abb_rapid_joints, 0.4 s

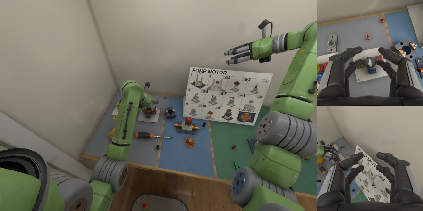R joints 22 41 71 18 95 -123 86, 690 -236 362, 54 62 -57, 75 -66 -1, 30, tips 18 -23 147, 18 23 146, -18 23 146, -18 -23 147. L joints -4 -19 79 64 43 -112 118, 594 137 84, 52 -14 -84, -25 -97 0, 37, tips 18 26 147, 18 -27 146, -18 -26 147, -18 26 147. Torso joints 618. Base. Camera 112 11 623, 66 10 -75, 15 -99 0
T_ROB_R: MoveAbsJ [22.4,41.5,71.3,17.6,95.0,-123.2,86.4], vmax, fine, tool0;
T_ROB_R: g_MoveTo 29.7;
T_ROB_R: Set_thumb [18.4,-23.1,146.8];
T_ROB_R: Set_index [18.4,22.6,146.4];
T_ROB_R: Set_middle [-18.4,23.3,146.5];
T_ROB_R: Set_ring [-18.4,-23.3,146.7];
T_ROB_L: MoveAbsJ [-3.8,-19.1,79.3,64.3,42.6,-112.4,118.1], vmax, fine, tool0;
T_ROB_L: g_MoveTo 36.8;
T_ROB_L: Set_thumb [18.4,26.3,146.9];
T_ROB_L: Set_index [18.4,-26.5,146.4];
T_ROB_L: Set_middle [-18.4,-25.8,146.8];
T_ROB_L: Set_ring [-18.4,26.0,146.8];
Set_torso [617.6];
Set_base [0.0,0.0,0.0];

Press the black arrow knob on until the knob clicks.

T_ROB_R: g_MoveTo 29.9;
T_ROB_R: Set_thumb [18.4,-23.1,147.0];
T_ROB_R: Set_index [18.4,22.9,146.5];
T_ROB_R: Set_middle [-18.4,23.6,146.6];
T_ROB_R: Set_ring [-18.4,-23.4,146.6];
T_ROB_L: MoveAbsJ [-3.8,-18.2,81.9,63.0,44.2,-115.4,119.9], vmax, fine, tool0;
T_ROB_L: g_MoveTo 19.5;
T_ROB_L: Set_thumb [18.4,16.0,146.9];
T_ROB_L: Set_index [18.4,-16.4,146.4];
T_ROB_L: Set_middle [-18.4,-15.7,146.9];
T_ROB_L: Set_ring [-18.4,16.0,146.8];
Set_base [0.1,0.1,0.0];
